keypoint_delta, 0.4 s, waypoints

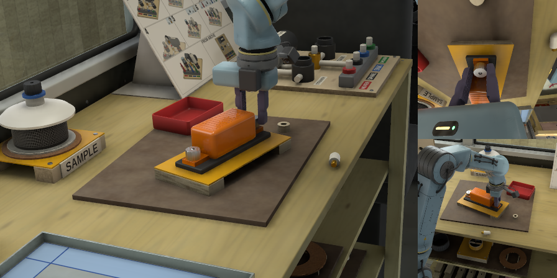R 62 403 1078, -1 100 1, 88 1 -48, 27. Camera 1331, -2 38 93, 100 6 0

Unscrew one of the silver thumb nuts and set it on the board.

R494500494524500520477500477
